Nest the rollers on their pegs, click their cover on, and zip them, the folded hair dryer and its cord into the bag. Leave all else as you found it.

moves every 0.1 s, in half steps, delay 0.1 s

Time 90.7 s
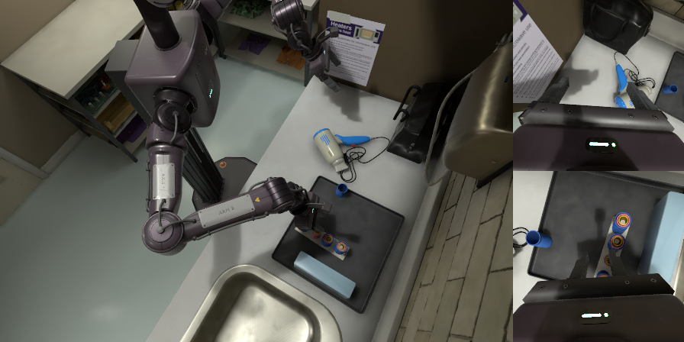C563 R528732319549587489478500403040e431662293 L548692433563577491485500401110e491624511

R563498594500488500500
R559508595500488500500
R555516588500488500500
R549520577500490500500
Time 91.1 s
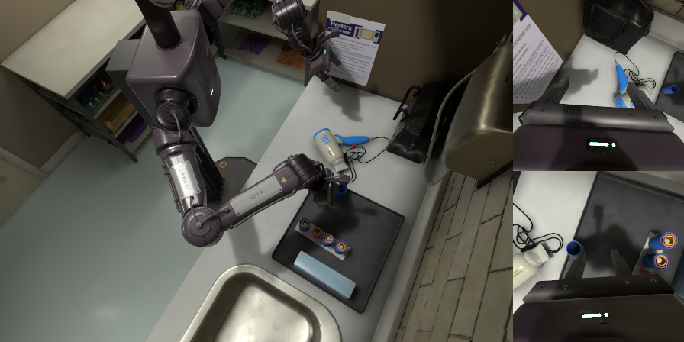C563 R541733337549587493486500401049e446668299 L549693434563577490485500401110e491624511

R529512547
R507502517
R496498501499500498500
hold
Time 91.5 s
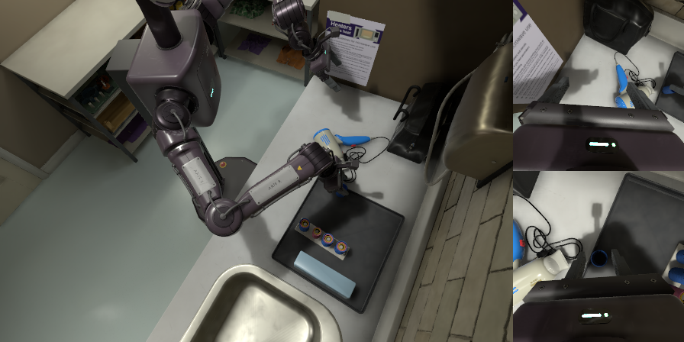C563 R548736348549587495490500400049e455672304 L549693434563577490485500401110e491624511

hold
hold
hold
R499518503
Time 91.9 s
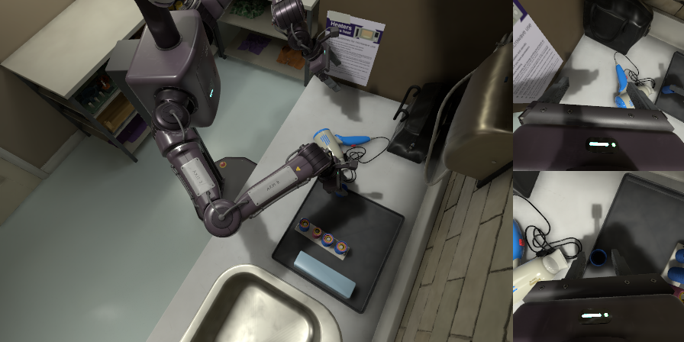C563 R548736347550587495490500400049e455672304 L549692434563577490485500401110e491624511

R496540501
R496546499
R496540501
R497524503
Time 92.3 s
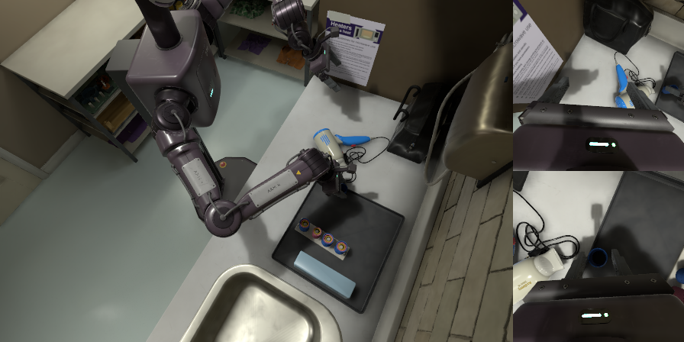C563 R548744347550587495490500400049e454675304 L549693434563577490485500401110e491624511

hold
hold
R498496501500500500483
hold
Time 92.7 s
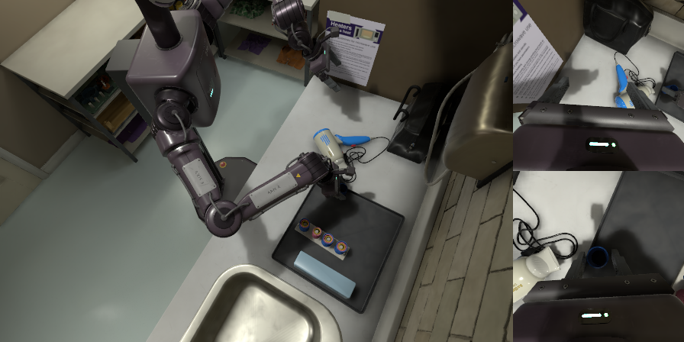C563 R548746348550587495490500400049e454676305 L549693434563577490485500401110e491624511

hold
hold
hold
hold
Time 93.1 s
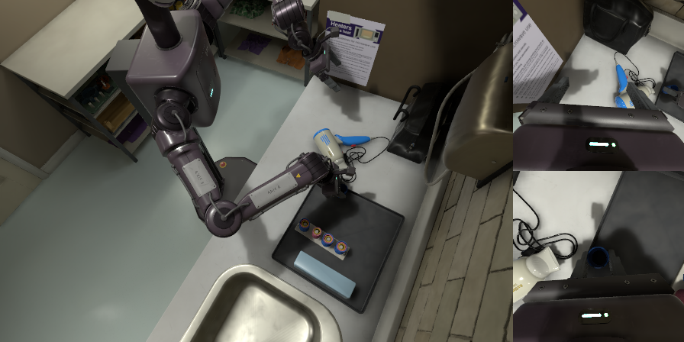C563 R548746347550587495490500400035e454676305 L549693434563577490485500401110e491624511

R499494503
R499468503500500500496
R498436501
R495418497
R489418493
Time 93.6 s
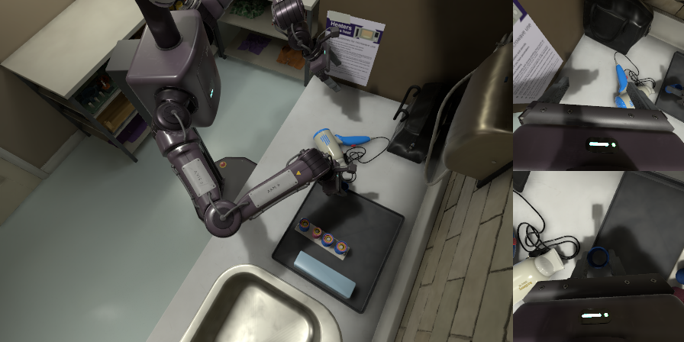C563 R548737347550587495490500400035e454672304 L549693434563577490485500401110e491624511

R473442467500504500500
R456470440500508500500
R448488426500510500500
R445498423500512500500
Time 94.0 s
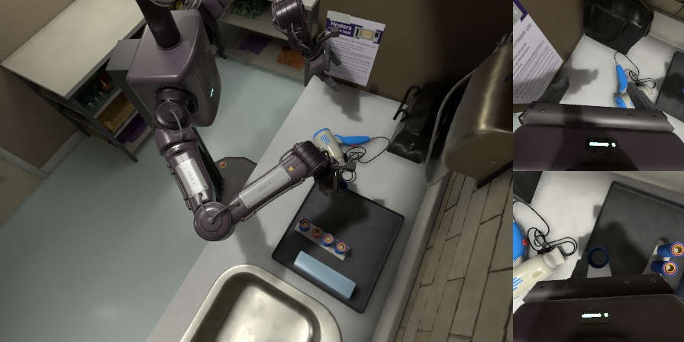C563 R543727340550587494487500401035e448668300 L549693434563577490485500401110e491624511

R445502423500510500500
R445502425500510500500
R445500425500510500500
R449502430498510501500
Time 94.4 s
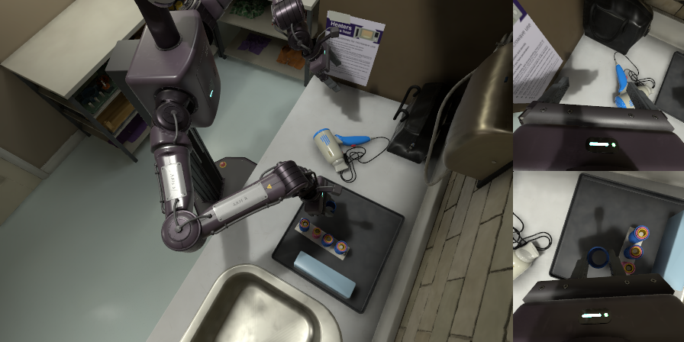C563 R531727323549587490479500402035e432662294 L549692433563577490485500401110e491624511

R461504447498508501500
R473506467500504500500
R484512482500502500500
R491516492
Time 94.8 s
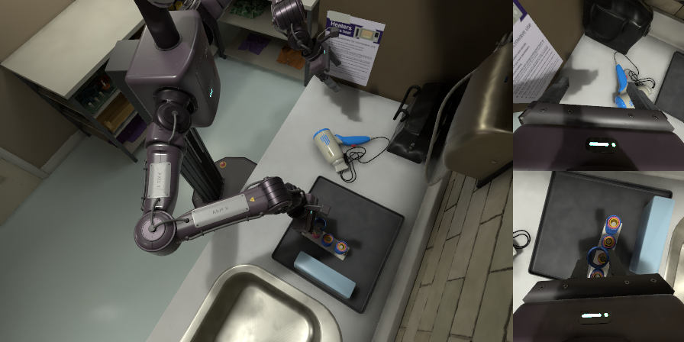C563 R522728310548587487474500404035e420656292 L548692433563577490485500401110e491624511

R497510499
R496504501
hold
hold
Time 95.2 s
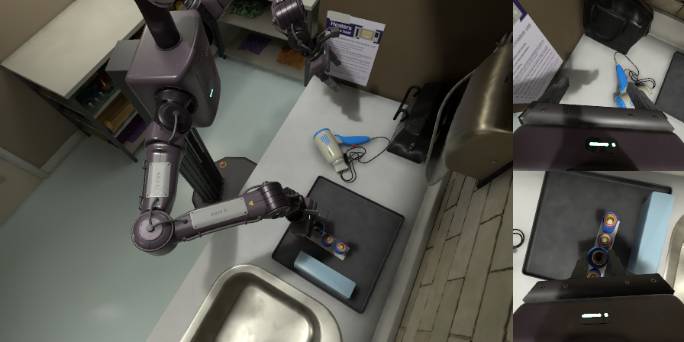C563 R521731309548587487473500404035e419655292 L549693434563577490485500401110e491624511

R499496503
hold
hold
R499500503
R497506503
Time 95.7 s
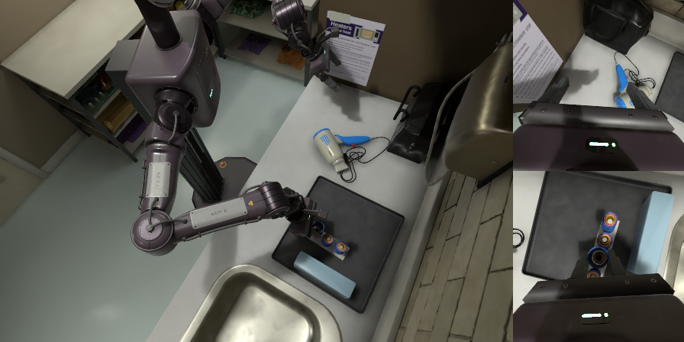C563 R522731309548587487473500404035e419655292 L549693434563577490485500401110e491624511

R497520503
R497534503
R499540503
R499542503
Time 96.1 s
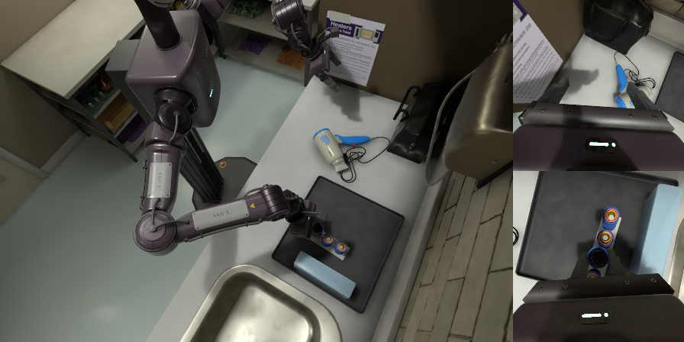C563 R521737309548587487473500404035e420656292 L549693434563577490485500401110e491624511

R499536503
R497528503500500500510
R496514501
R496504501
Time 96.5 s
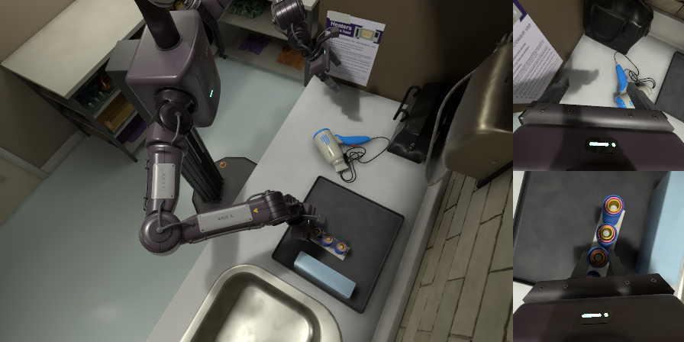C563 R521744309548587487473500404035e421658292 L549693433563577490485500401110e491624511

hold
R499494503
R499476503
R499456503
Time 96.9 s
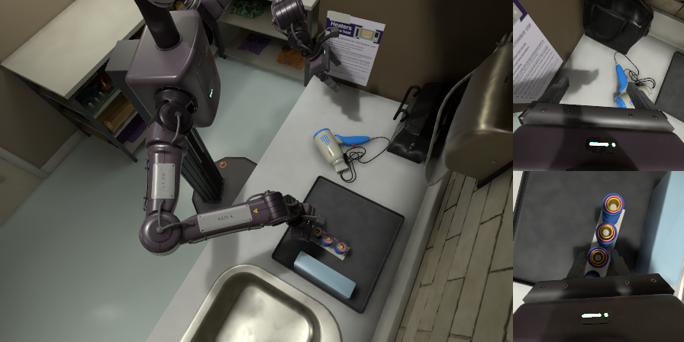C563 R521744309548587487473500404045e421659292 L549693434563577490485500401110e491624511

R498452501
R499456498500502500529
R500464473501508504500
R502470445504516507500
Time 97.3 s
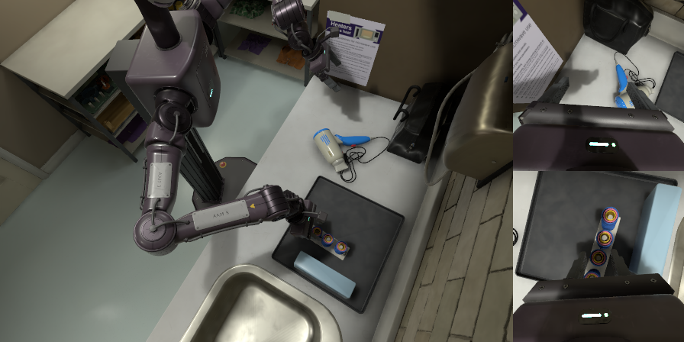C563 R521734308548587486472500404045e420656292 L549692434563577490485500401110e491624511

R502478426505520511500
R502482420505522511500
R502486418504522511500
R502492418504522511500
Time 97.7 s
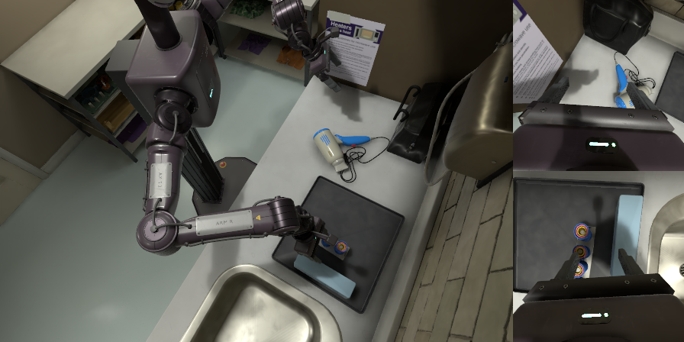C563 R522730291538591483458501409074e422657292 L549693433563577490485500401110e491624511

R502500426505522511500e541510504
R499504437503518510500
R499500463499510504500
R497500490
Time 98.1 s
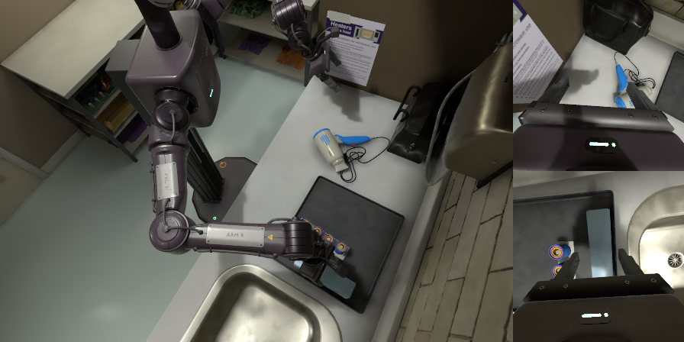C563 R523731276529594481445500416074e429659293 L549693433563577490485500401110e491624511

R497498503500502500500
hold
R499496503
R499500503
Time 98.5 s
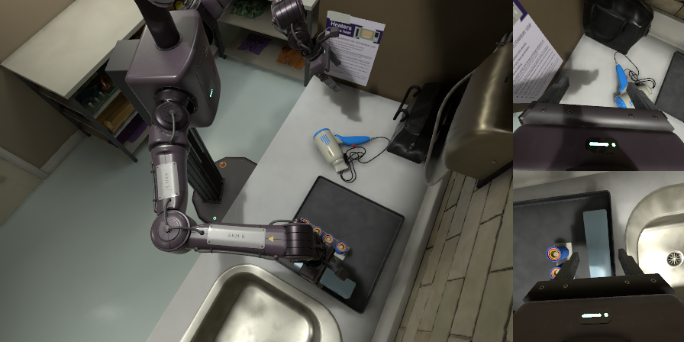C563 R523731276528594481444500417074e430659293 L549692434563577490485500401110e491624511

R497520505500498500500
R494542506
R495548506
R497544503
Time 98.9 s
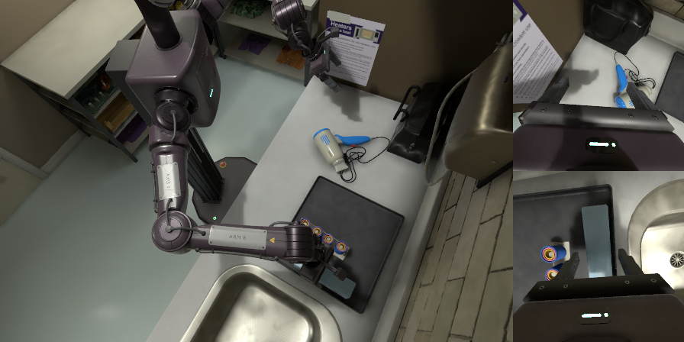C563 R523738276528594482445500417074e430660293 L549693434563577490485500401110e491624511

R497542503
R497536503
R497520503
hold
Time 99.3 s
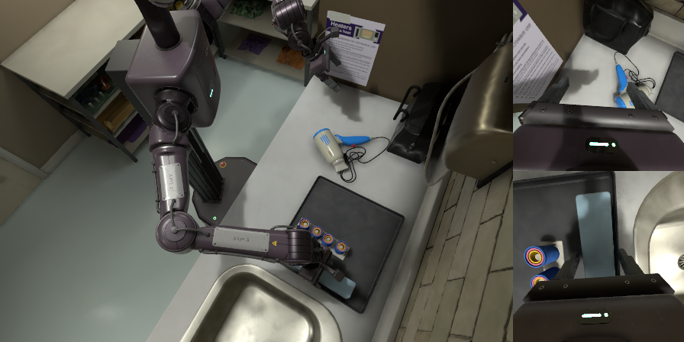C563 R522746276528594482445500417074e430662293 L549693434563577490485500401110e491624511

hold
R498498501498498501466
R498498501
hold
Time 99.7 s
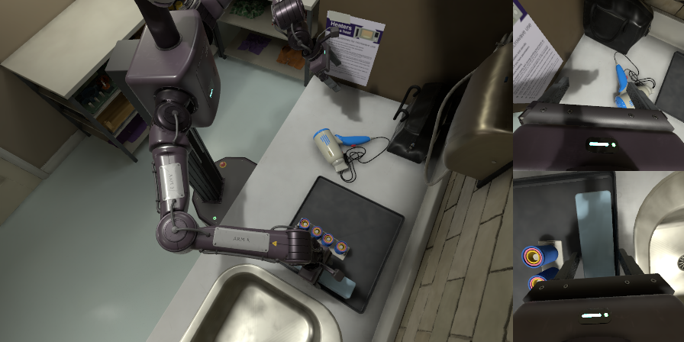C563 R522746276528594481446499416074e430662293 L549693434563577490485500401110e491624511

hold
hold
hold
hold
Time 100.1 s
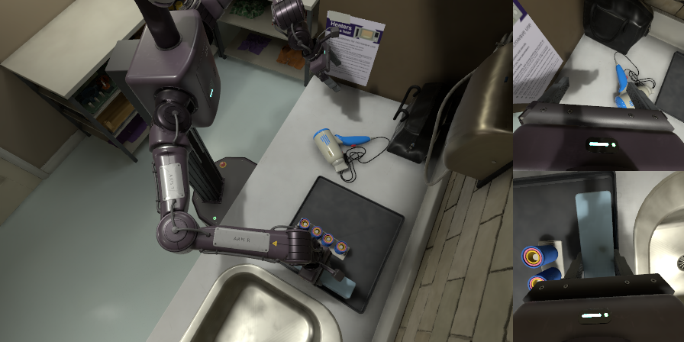C563 R522746276528594481446499416051e430662293 L549693434563577490485500401110e491624511

hold
R497492503
R497468503
R499438503
R499420503
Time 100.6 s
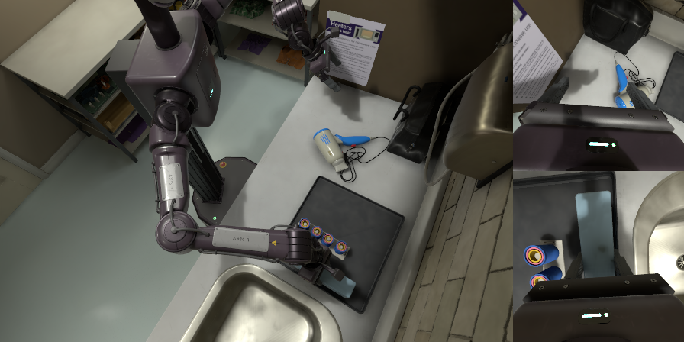C563 R522742276528594481446499416050e429661293 L549693433563577490485500401110e491624511

R499420509
R502438533500502500500
R504462561500504500500
R506484580500506500500
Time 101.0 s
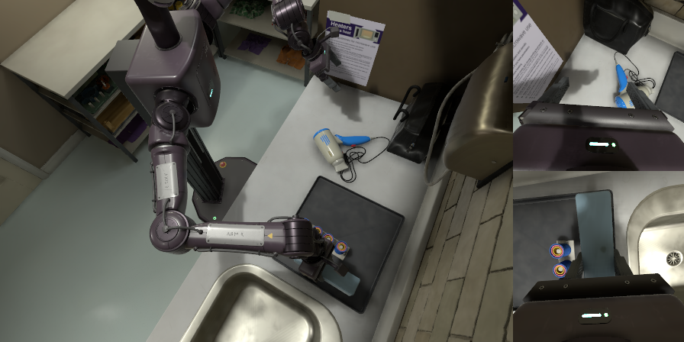C563 R523727281528594481445500417050e430659293 L549692434563577490485500401110e491624511

R507498590500506500500
R507504590500504500500
R505506582500504500500
R503512558
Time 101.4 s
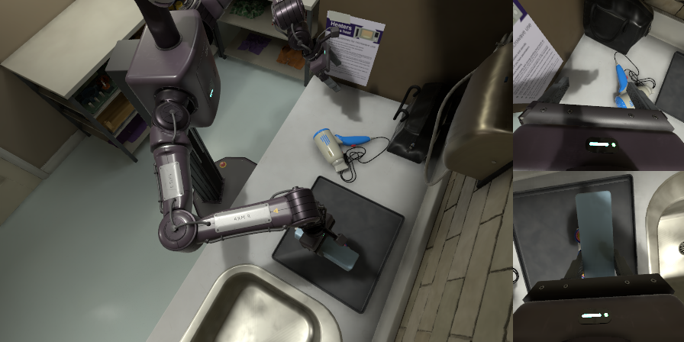C563 R525727297528594480442500419050e434661294 L549693434563577490485500401110e491624511

R501520531500502500500
R498528513
R497532505
R496534501
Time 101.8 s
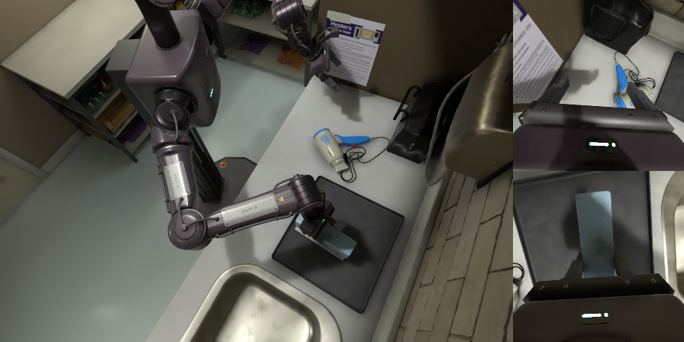C563 R525732305527594479440499420050e437663295 L549693434563577490485500401110e491624511

R499532503
R499518503
R499504503
hold
